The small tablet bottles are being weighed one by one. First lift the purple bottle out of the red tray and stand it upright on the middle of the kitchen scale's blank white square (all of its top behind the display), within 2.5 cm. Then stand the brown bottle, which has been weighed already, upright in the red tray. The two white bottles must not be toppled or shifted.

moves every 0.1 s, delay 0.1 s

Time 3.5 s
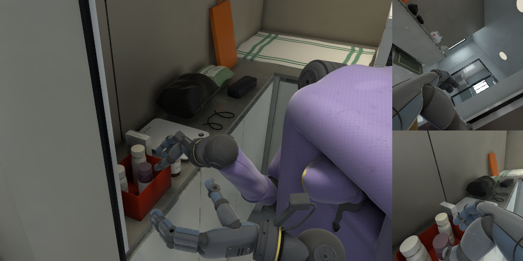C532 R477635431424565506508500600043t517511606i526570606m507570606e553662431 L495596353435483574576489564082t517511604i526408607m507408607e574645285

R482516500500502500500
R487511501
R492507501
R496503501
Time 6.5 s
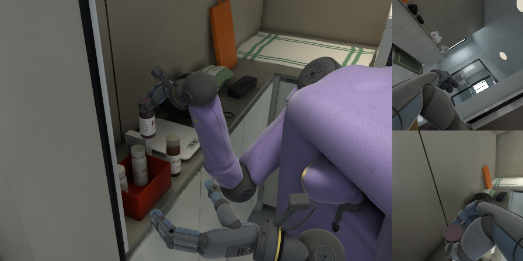C532 R471603448426565515520500598028t517518605i526562606m507562606e526645423 L495596353435483574576489564082t517511604i526408607m507408607e574645285

R507499553501505500500e496502521
R506500553500505500500
R506501553500505501500
R507507552500505500500
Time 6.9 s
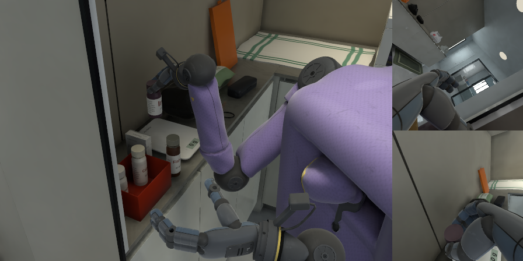C532 R473602471427565520527500596028t517518605i526562606m507562606e523645432 L495596353435483574576489564082t517511604i526408607m507408607e574645285

R507515550500504500500
R505525543500504500500
R504536534500504500500
R504541524501504500500
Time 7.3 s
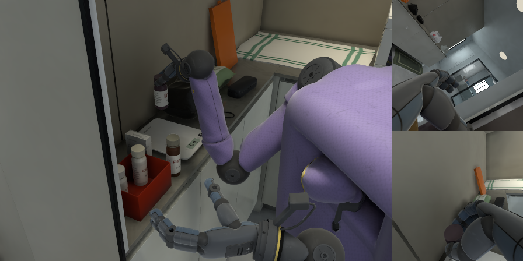C532 R476609493428565525533500595028t517518605i526562606m507562606e527649442 L495596353435483574576489564082t517511604i526408607m507408607e574645285

R504542514501503500500
R503539506500503501500e533518502
R502534502e530515509
R501526500500501500500e524510512
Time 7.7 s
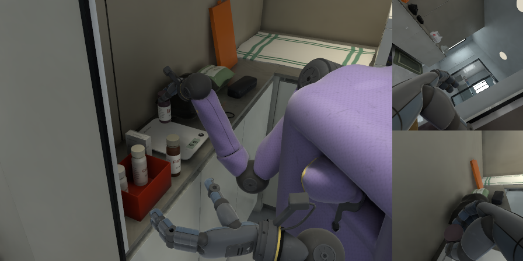C532 R477629500430565529538500593028t517518605i526562606m507562606e545660444 L495596353435483574576489564082t517511604i526408607m507408607e574645285

R501518500e518506513
R502511500e513504511
R502504499e505502506
R501499499
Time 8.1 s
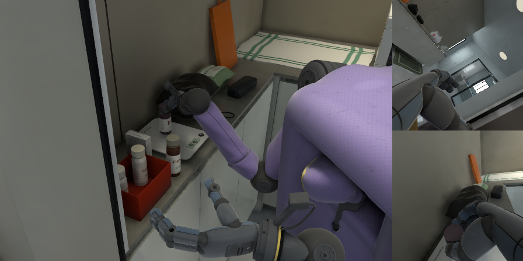C532 R477636501430565529538500592028t517518605i526562606m507562606e551662448 L495596353435483574576489564082t517511604i526408607m507408607e574645285

hold
hold
hold
R502500500
R501502500
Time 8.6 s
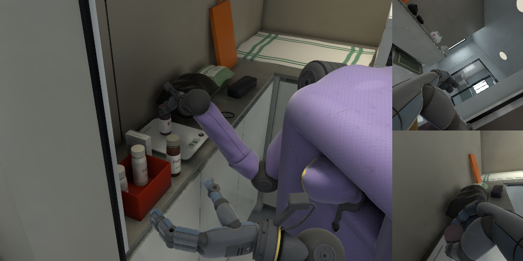C532 R477636500430565529538500593028t517518605i526562606m507562606e551662448 L495596353435483574576489564082t517511604i526408607m507408607e574645285

R501504500
R501504500
R502504500
R501498500
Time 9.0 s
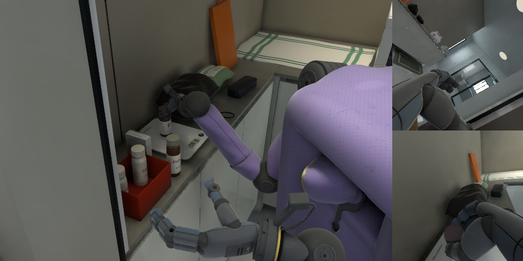C532 R477638501430565529538499593028t517518605i526562606m507562606e552662448 L495596353435483574576489564082t517511604i526408607m507408607e574645285

hold
hold
hold
hold
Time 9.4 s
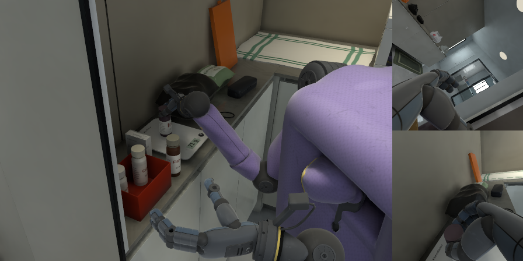C532 R476638501430565529538499593028t517518605i526562606m507562606e551662448 L495596353435483574576489564082t517511604i526408607m507408607e574645285

hold
R502499499500499500500t502516496i500489497m500494499
Rt501507499i500495499m500498500
R501499500500499500500t500499500i500501500m500501500
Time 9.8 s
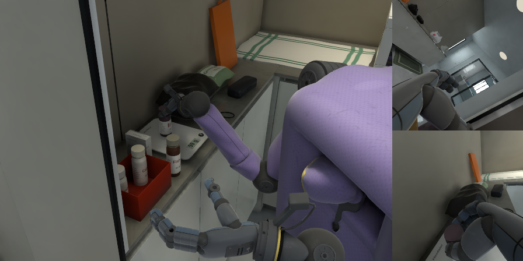C532 R477638500430565529537499593028t517518605i526562606m507562606e552662448 L495596353435483574576489564082t517511604i526408607m507408607e574645285

R501499500500498500500t500497500i500503500m500503500
R501499500500498500500t500496500i500505500m500505500
R502498500t500493500i500507500m500506500
R504494499500499500500t500494500m500504500
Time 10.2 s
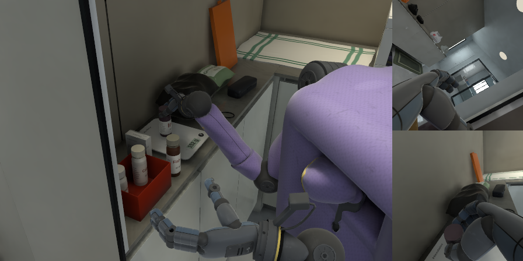C532 R477638500429565527535499594034t517516605i526566606m507566606e552663448 L495596353435483574576489564082t517511604i526408607m507408607e574645285

R508489497t500497500i500503500
R513484494t500499500
R516480490
R518480480
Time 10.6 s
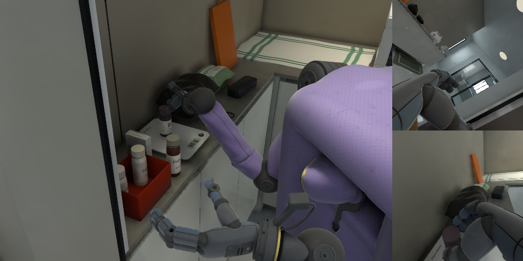C532 R480634499429565527534499594044t517510605i526570606m507570606e552663449 L495596353435483574576489564082t517511604i526408607m507408607e574645285

R518483469
R518487460500501499500
R517491455499501499500
R515494454499500499500
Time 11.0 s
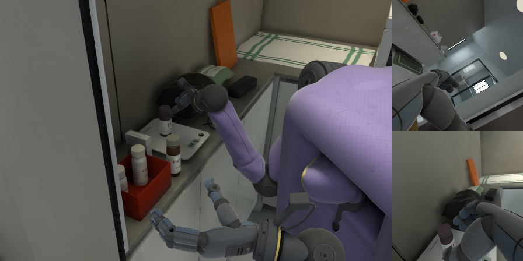C532 R487628487429566527535499594044t517510605i526570606m507570606e552663443 L495596353435483574576489564082t517511604i526408607m507408607e574645285

R513496454e504500479
R512496457500500499500e502500491
R511497461e501499492
R510498467e503498484
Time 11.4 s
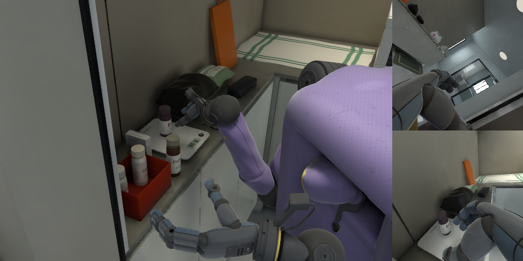C532 R492626467430567526535500594044t517510605i526570606m507570606e553663435 L495596353435483574576489564082t517511604i526408607m507408607e574645285

R509498472e505498478
R507498478499500500500e504497480
R506498484e503497485
R504499492
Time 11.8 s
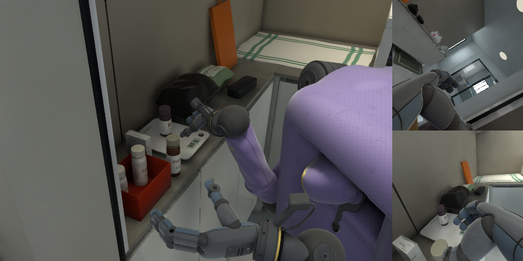C532 R496626454431567526535500594044t517510605i526570606m507570606e555662427 L495596353435483574576489564082t517511604i526408607m507408607e574645285

R502499498
hold
hold
hold
R496504502
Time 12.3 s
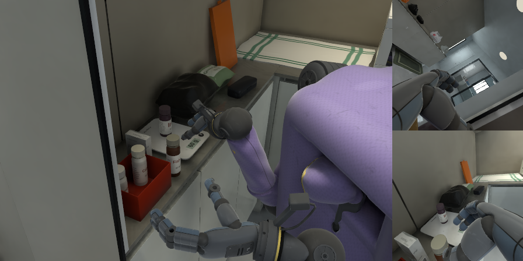C532 R496626452431567526535500594044t517510605i526570606m507570606e556662425 L495596353435483574576489564082t517511604i526408607m507408607e574645285

R491510505e500502512
R487515507500501499500e499503519
R485517508e499503520
R485515507e501502514
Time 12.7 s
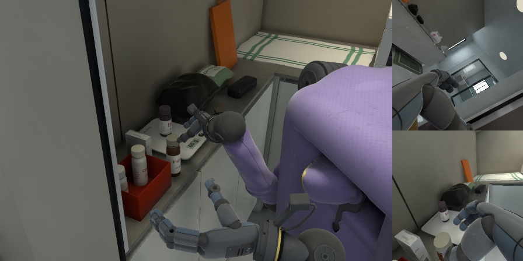C532 R492631454432568527536500593044t517510605i526570606m507570606e556663432 L495596353435483574576489564082t517511604i526408607m507408607e574645285

R487512506e501501507
R491509504
R494506502
R497502501
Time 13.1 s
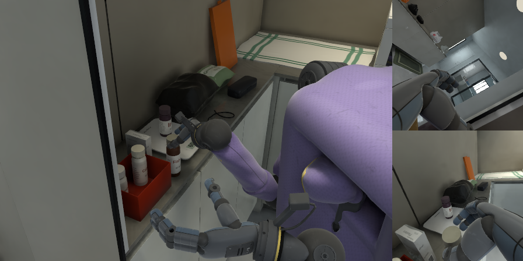C532 R487636456432568527536500593044t517510605i526570606m507570606e557663434 L495596353435483574576489564082t517511604i526408607m507408607e574645285

hold
hold
hold
Rt500506500i500495500m500495500
hold
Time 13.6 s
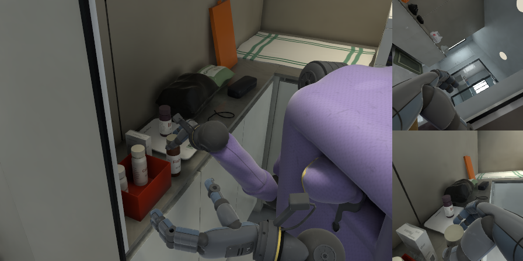C532 R485637456432568527536500593042t517511605i526569606m507569606e557663434 L495596353435483574576489564082t517511604i526408607m507408607e574645285

Ri500495500m500495500
Rt500504500i500495500m500495500
Rt500503500i500495500m500495500
Rt500499500i500495500m500495500
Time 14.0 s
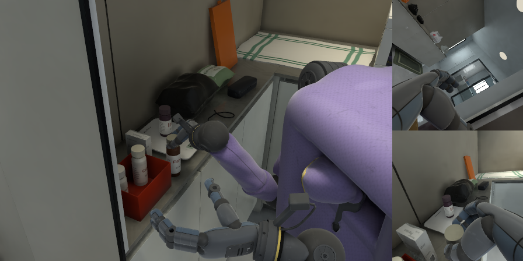C532 R485637456432568527536500593032t517516606i526563606m507563606e557663434 L495596353435483574576489564082t517511604i526408607m507408607e574645285

Rt500502500i500499500m500499500
Rt501511498i500495498m500498499
Rt502520496i500491497m500496499
Rt502521495i500488496m500494498
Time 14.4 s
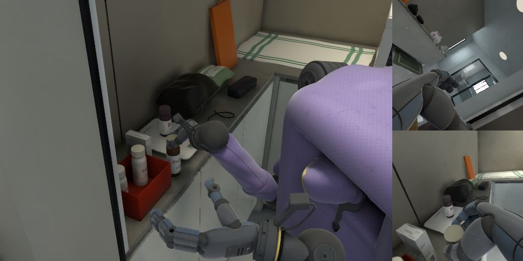C532 R485637456432568527536500593030t517517605i526562606m507562606e557663434 L495596353435483574576489564082t517511604i526408607m507408607e574645285

R501494501i500486495m500492498
R501485501
R501474500t502519495
R501465500500499500500i500486496e472490489
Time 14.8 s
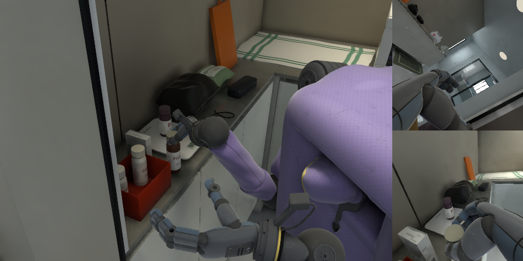C532 R485633457432568526536500593028t516518605i526562606m507562606e554663434 L495596353435483574576489564082t517511604i526408607m507408607e574645285

R501457500501495500500e468486483
R501452500500490500500e465481480
R497451495500486501500e463475478
R491455487500483501500e465472477
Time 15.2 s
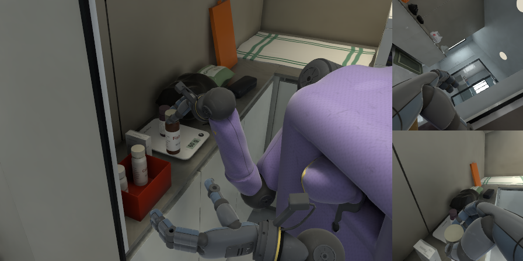C532 R485615456429568519526500597028t516518605i526562606m507562606e541657427 L495596353435483574576489564082t517511604i526408607m507408607e574645285

R484465478500482500500e473475479
R479477469500482500500e483482485
R476488465501484501500e492491492
R477496466500486501500e496497498
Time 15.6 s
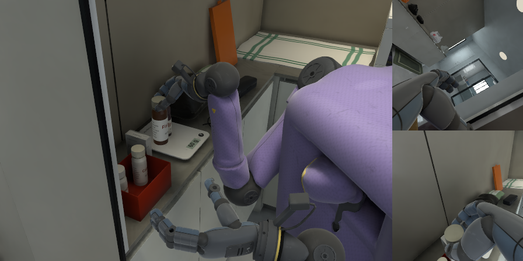C532 R477602445426568500500500600028t516518605i526562606m507562606e529646419 L495596353435483574576489564082t517511604i526408607m507408607e574645285

R480501470500489500500e497499502
R483503475500492500500e498500504
R488505482e499502505
R493507489e502504506
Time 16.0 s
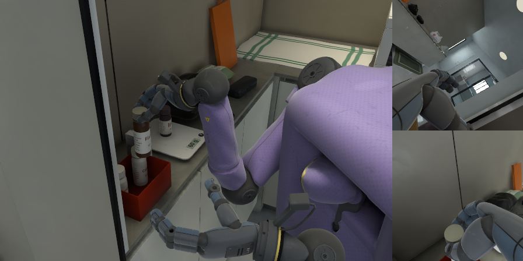C532 R467603432427568490486500599028t516518605i526562606m507562606e527645420 L495596353435483574576489564082t517511604i526408607m507408607e574645285

R497507494e503504505
hold
hold
R501498501500499500500
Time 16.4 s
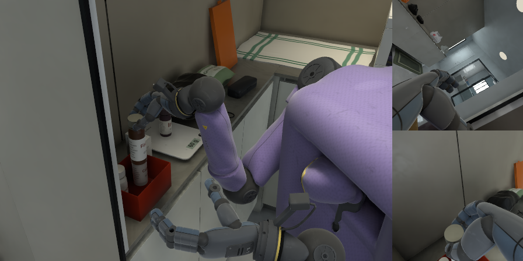C532 R466605430427568490486500599028t516518605i526562606m507562606e528647421 L495596353435483574576489564082t517511604i526408607m507408607e574645285

hold
hold
hold
R503507499e504506507
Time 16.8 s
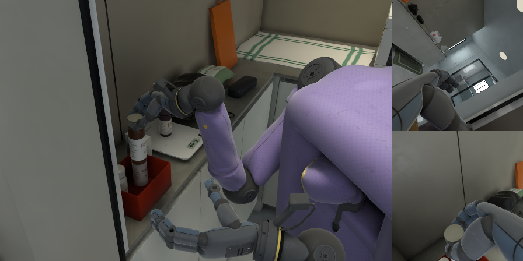C532 R466605430427568489485500599028t516518605i526562606m507562606e528647421 L495596353435483574576489564082t517511604i526408607m507408607e574645285

R504517497e510512513
R503526498e517517517
R502531499e522519517
R502534499499500500500e526519514
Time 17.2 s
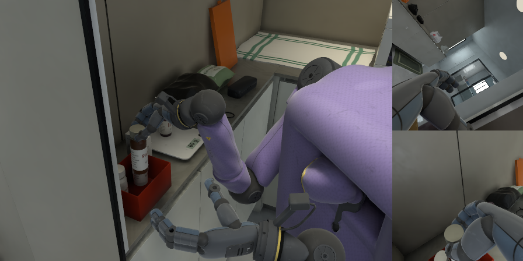C532 R467614429427568489485500599028t516518605i526562606m507562606e532651426 L495596353435483574576489564082t517511604i526408607m507408607e574645285

R502534500e527517510
R502530500e524514510
R502526500e517511514
R501521500e513508513
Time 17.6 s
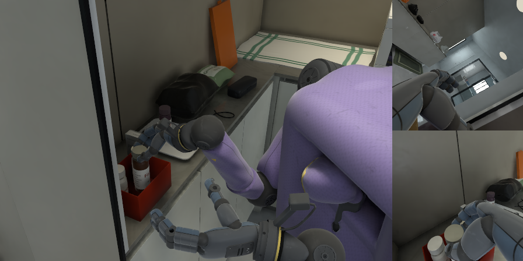C532 R467628429427568489485500599028t516518605i526562606m507562606e543658431 L495596353435483574576489564082t517511604i526408607m507408607e574645285

R501517501t503520495
R501511500
R501507500
R501503500
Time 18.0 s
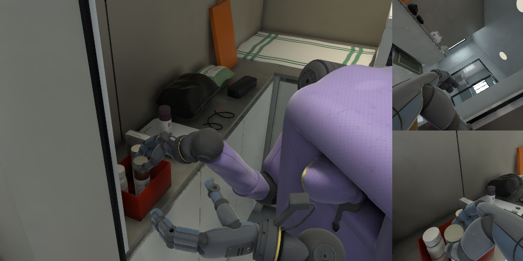C532 R467636429427568489485500599028t516518605i526562606m507562606e549661435 L495596353435483574576489564082t517511604i526408607m507408607e574645285

hold
R501500500
hold
Rt502515497i500489497m500494499
R501500500500501500500t501505499i500496499m500498499
Rt500499500i500501500m500501500
R501500500500501500500t500497500i500503500m500503500
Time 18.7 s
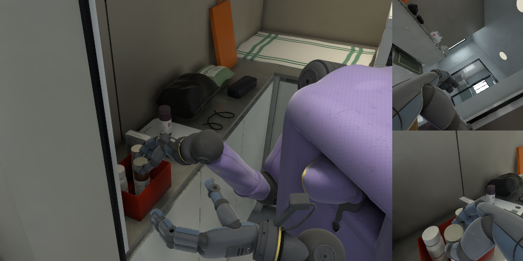C532 R467636429427567489486500599029t517517605i526562606m507562606e549661435 L495596353435483574576489564082t517511604i526408607m507408607e574645285

R501499500500502500500t500495500i500505500m500505500
R501499500500502500500t500484500i500517500m500516500
R502498500t500482500i500520500m500518500
R504493501500501500500i500515500
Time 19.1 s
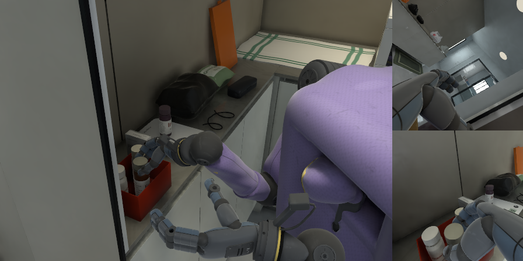C532 R467636429427567491488500599042t517511606i526569607m507569607e549661434 L495596353435483574576489564082t517511604i526408607m507408607e574645285

R508487502t500494500i500507500
R512481502i500502500
R516475503
R519469503
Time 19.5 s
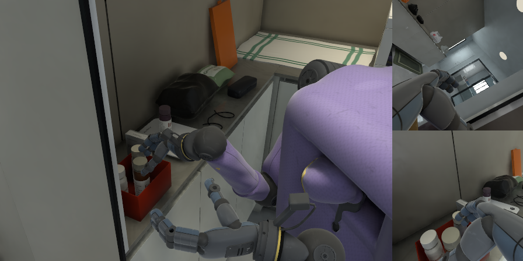C532 R471630430427567492489500599070t517497606i526583607m507583607e547660433 L495596353435483574576489564082t517511604i526408607m507408607e574645285

R520466503e485491486
R519468503e490491475
R517472503e495491469
R514478503e496491473
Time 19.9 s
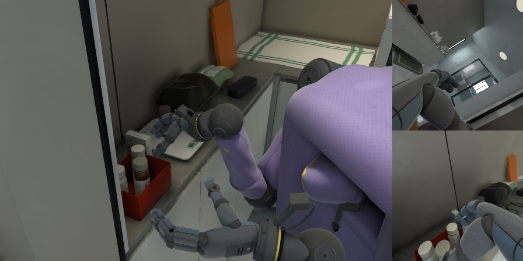C532 R479617431427567491488500599070t517497606i526583607m507583607e542656423 L495596353435483574576489564082t517511604i526408607m507408607e574645285

R511483502e496492481
R506490502e498495490
Re500498496
hold
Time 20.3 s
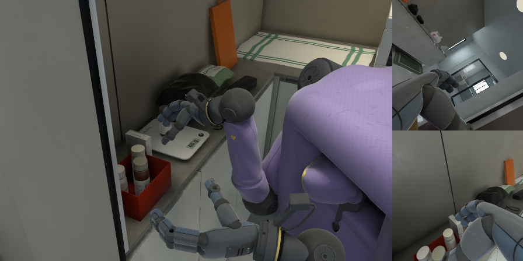C532 R482612431427567491488500599070t517497606i526583607m507583607e541654418 L495596353435483574576489564082t517511604i526408607m507408607e574645285

R501500500
hold
hold
hold
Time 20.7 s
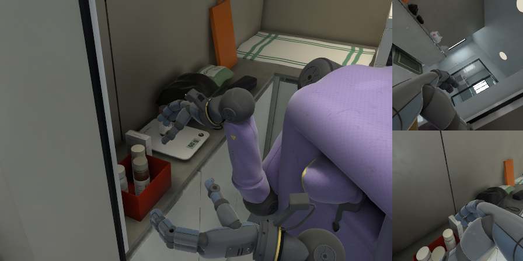C532 R482612431427568491489500599070t517497606i526583607m507583607e541654418 L495596353435483574576489564082t517511604i526408607m507408607e574645285

hold
hold
hold
hold
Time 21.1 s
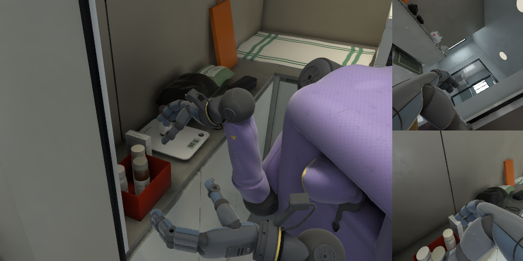C532 R482612431427568491489500599070t517497606i526583607m507583607e541654418 L495596353435483574576489564082t517511604i526408607m507408607e574645285

hold
hold
hold
hold
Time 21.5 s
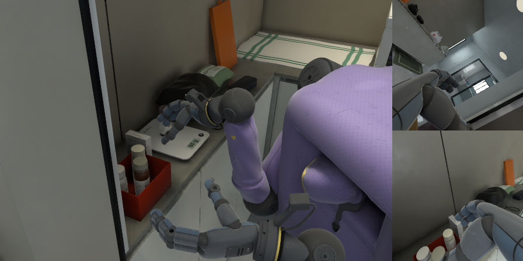C532 R482612431427568491489500599070t517497606i526583607m507583607e541654418 L495596353435483574576489564082t517511604i526408607m507408607e574645285

done
